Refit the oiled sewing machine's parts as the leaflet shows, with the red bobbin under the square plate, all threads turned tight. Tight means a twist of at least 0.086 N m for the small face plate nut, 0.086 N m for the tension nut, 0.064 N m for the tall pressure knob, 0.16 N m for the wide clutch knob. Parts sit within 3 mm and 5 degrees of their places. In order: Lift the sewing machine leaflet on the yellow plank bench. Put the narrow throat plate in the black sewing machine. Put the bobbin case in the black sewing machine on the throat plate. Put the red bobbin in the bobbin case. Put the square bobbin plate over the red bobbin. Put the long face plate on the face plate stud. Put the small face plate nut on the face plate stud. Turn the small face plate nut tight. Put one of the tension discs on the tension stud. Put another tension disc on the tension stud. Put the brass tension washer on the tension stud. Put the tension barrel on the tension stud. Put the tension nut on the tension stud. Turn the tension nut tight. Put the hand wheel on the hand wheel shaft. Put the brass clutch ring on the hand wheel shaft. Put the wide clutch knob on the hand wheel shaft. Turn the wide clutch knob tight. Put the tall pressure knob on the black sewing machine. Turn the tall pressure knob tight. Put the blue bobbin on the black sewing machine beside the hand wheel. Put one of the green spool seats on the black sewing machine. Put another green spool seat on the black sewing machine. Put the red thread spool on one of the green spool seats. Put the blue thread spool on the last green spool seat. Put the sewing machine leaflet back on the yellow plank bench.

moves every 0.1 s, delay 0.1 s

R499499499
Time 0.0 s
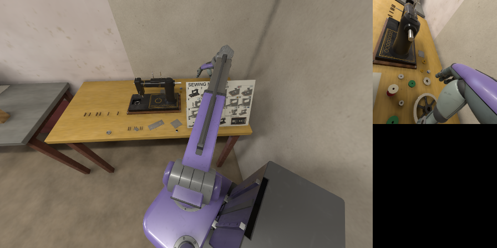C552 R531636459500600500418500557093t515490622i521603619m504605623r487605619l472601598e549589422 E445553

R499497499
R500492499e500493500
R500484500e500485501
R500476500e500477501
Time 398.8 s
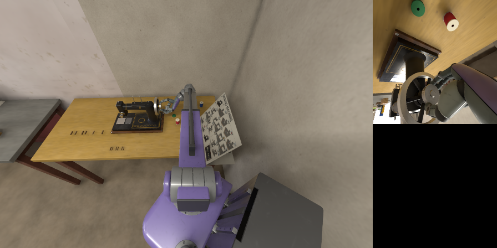C552 R458671422401494491501580439038t514520622i525573623m506573623r492529564l483531556e507645416 E445552

Rt504521494i497486497m500488496
Rt503522494m500487496
Rt502511497i499493499m500493498r500500499
R500499499499500500500t501500500i500501500m499500500r500500499
Rt500499500m500501500r499500500
Ri500501500r499500500
Rt500499500m500501500r500500499
Ri500501500m500501500r500500499
Rt501495500i499505500m500505500r500500501l500500501
Rt499495500i499507500r500500503l499500505
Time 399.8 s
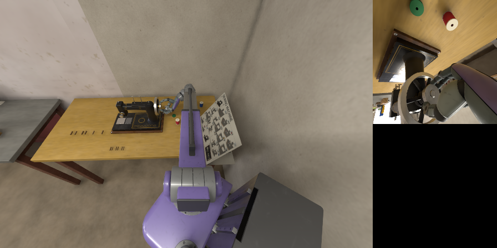C553 R458671422401494491501579438042t518518622i525575623m506576623r492529565l483531557e507645416 E445552

Rt498497500i499505500r499502509l500499507
R501499500t497499500i500502500l500501507
R510499500t498500500r499501506l500501504
R521500501502499499500r500501504l500501503
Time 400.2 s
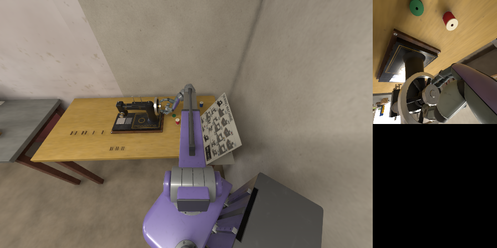C553 R458671422401494491501579438052t517514622i524581623m506581623r492530572l483530563e507645416 E445552

R528503504510498495500i500499500r500501503l500501502
R530507507520496491500t499500500r500501503l500501506
R531509510528494488500
R532511511532491487500
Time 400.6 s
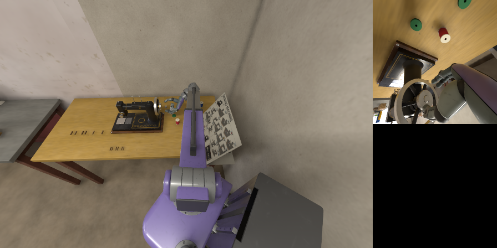C553 R467673424401501488507586449051t516514622i524581623m506581623r491531577l482532567e514642416 E445552

R532512512534489486500
R533513512534487486500
R532513512533485486500
R532513512532483486500
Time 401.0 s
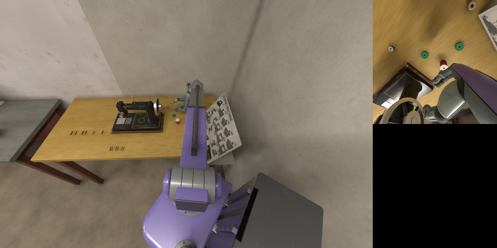C553 R481679428405526480528596492051t515514622i524580623m506581623r491532579l482532570e518635412 E445552

R532512512531482485500
R532512512530481485500
R531512512528479484500
R531513512527478482500
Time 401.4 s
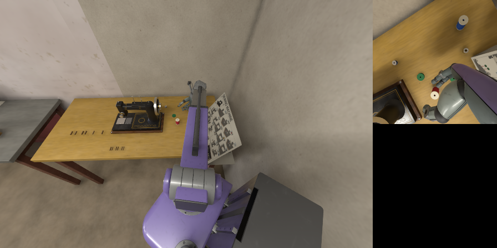C553 R494685433419552475541583539051t515514622i524580623m506581623r491532579l482532570e522633407 E445552

R531513511526477481500
R530514511525477480500
R531515511523477479500
R530515511522477478500
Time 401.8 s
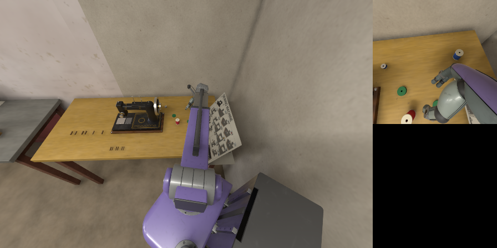C553 R507691438443579476540552576051t515514622i524580623m506581623r491532579l482532570e524635402 E445552

R530515510521477476500
R529515510520478476500
R527517509518479476500
R524519507515482478500
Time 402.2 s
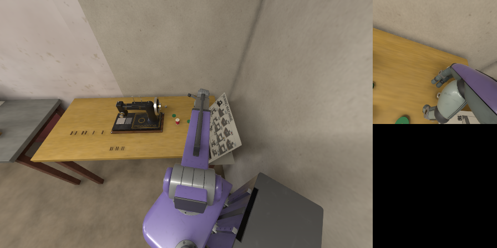C553 R521698442477596488523518596051t515514622i524580623m506581623r491532579l482532570e525641397 E445552

R515522504510488485500
R507522501505494492500
R502514500
R500506500
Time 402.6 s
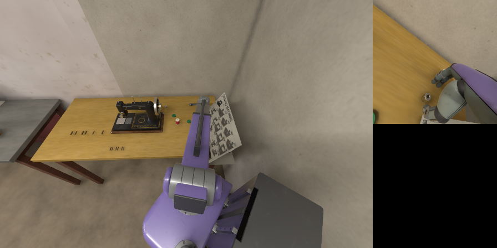C553 R529706445499600500507500600051t515514622i524580623m506581623r491532579l482532570e526650393 E445552

hold
hold
hold
R500506499t500503500i500498500m500496500
R500512499t500506500i500494500m500493500
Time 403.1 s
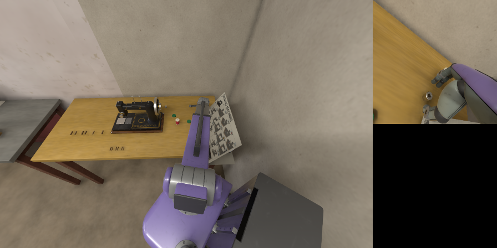C553 R529708445500600500507500600051t515514622i524580623m506581623r491532579l482532570e526651393 E445552

R500514499t500509500i500491500m500490500
R500511499t500509500i500495500m500495500
R500507499t500506500i500495500m500496500
Rt501503499i500493499m500495499r500500498l500501500
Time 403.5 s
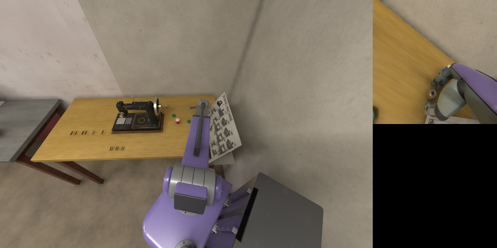C553 R529713445500600500507500600034t515523622i524572623m506572623r491532579l482532570e526655393 E445552

Rt500498500i500498500m500499500r500500499l500501501
Rt500500499i500499500m500499500
Rt501510498i499496499m500496499r500499497l501500499
Rt500502500i500497500m500497500r500499500l500500501
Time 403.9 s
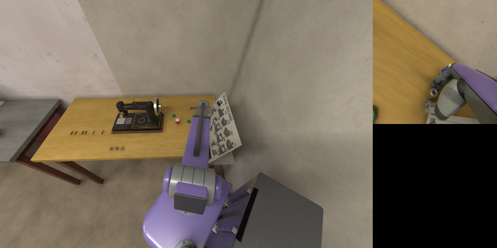C553 R529714445500600500507500600030t515524621i524569623m506569623r491532578l482532570e526656393 E445552

Rt499502501i500497500m500496500l500500501
Rt499501502i500498501m500497501
Ri500496500m500496501
Rt500504500i500495499m500496500r500500499
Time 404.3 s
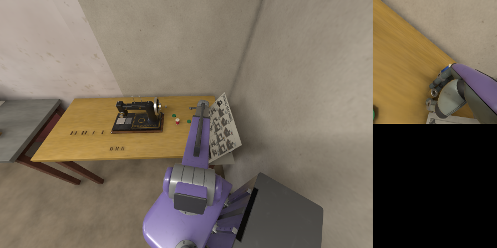C553 R529714445500600500507500600021t515529622i524565623m506564623r491531579l482532570e526656393 E445552

Rt500506500i500495499m500494500
Rt500506500m500494500
Rt500501500i500503501m500499500
Rt501506497i500501500m500497498r500500498l501500499
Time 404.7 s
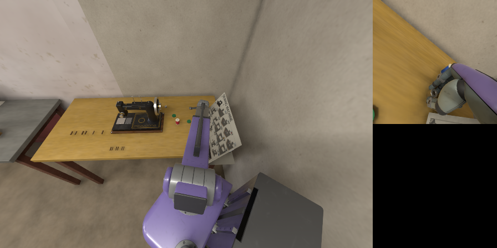C553 R529714445500600500507500600012t515533623i524560622m506560624r491531578l482532570e526656393 E445552

Rt501512495i499497499m500494496r500499496l501499497
Rt501511496m500494497r500499496l502499496
Rt500507498i499497500r500499496l502499496
R500498500t500508497r500499496l502500496
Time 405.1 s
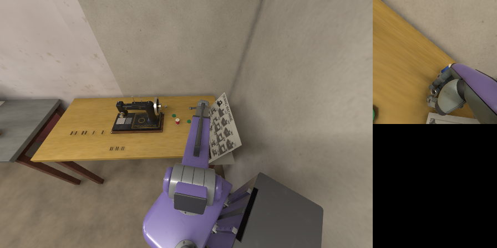C553 R529714445500600500507500600011t516535622i523561622m506560623r492530576l482531567e526656393 E445552

R500496500i500496499r500499496l501499496
R499494500t500509497r500499496l501499496
R499491500m500494497r500499496l501499496
R499489499t500510496i499496499m500493497r500499496
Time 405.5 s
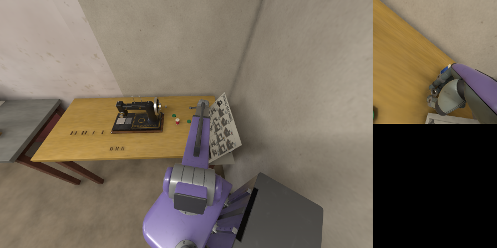C553 R529713445500600500507500600011t516535622i524561622m506560623r492529572l484530562e526655393 E445552

R500488499t500511496r500499496
R500488499r500499496l500501499
R500490500m499492497r500500496l500501499
R500493500i499495499l500501499
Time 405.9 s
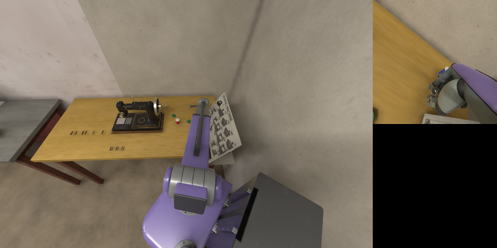C553 R529708445500600500507500600010t516535621i524561622m507560623r492528568l484530558e526651393 E445552

R500496500t500511496
Rt500512496r500500497
hold
hold
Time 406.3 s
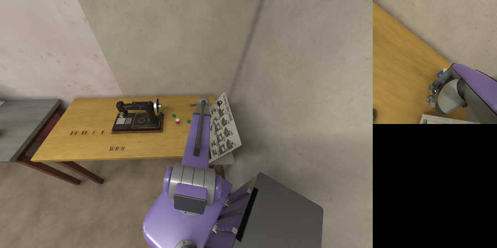C553 R529707445500600500507500600010t515535621i523561622m506559623r492528565l483531557e526650393 E445552

Ri499495499r500501498
R499498499t500513495m500491496
R497489500500499500500
R492478500500497500500
R477469502500492500500
R460465503500486499500
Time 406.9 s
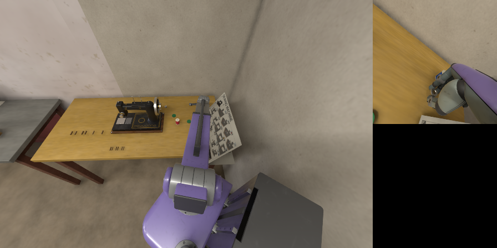C553 R528703445500600500505500600010t515535621i523560622m506559623r492529564l483531557e526647393 E445552

R447465503500481499500
R441467502500478499500
R438469502500477500500
R436469503499477501500
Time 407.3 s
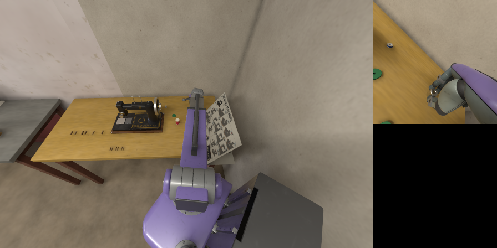C553 R510690446502600500483500598010t515535621i523560622m506559623r492529564l483531557e515636395 E445552

R437470503499477501500
R437470503499476502500
R437470502499476502500
R437470502498476502500
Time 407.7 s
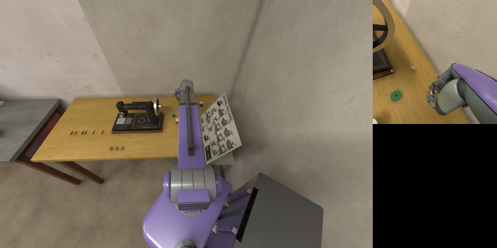C553 R485678448502600499453501588010t515535621i523560622m506559623r492529564l483531557e501626400 E445552

R437471500498476502500
R437471498498476502500
R437472495499476503500
R437472491500476503500
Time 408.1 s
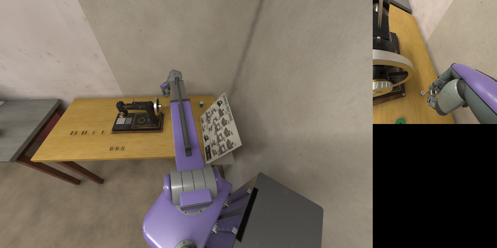C553 R460667448501600498427503569010t515535621i523560622m506559623r492529564l483531557e486616408 E445552

R436474486500477502500
R438476482500478502500
R438478477500478502500
R439479474501478502500
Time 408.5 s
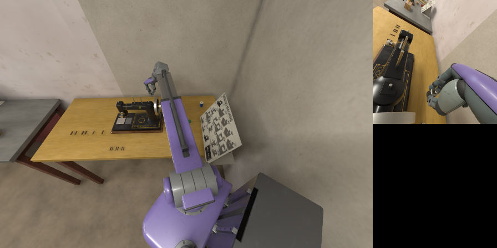C553 R436657444500600498410501543010t515535621i523560622m506559623r492529564l483531557e469608412 E445552

R439481472501478502500
R440482472501478502500
R441482472501478502500
R442484471501478502500
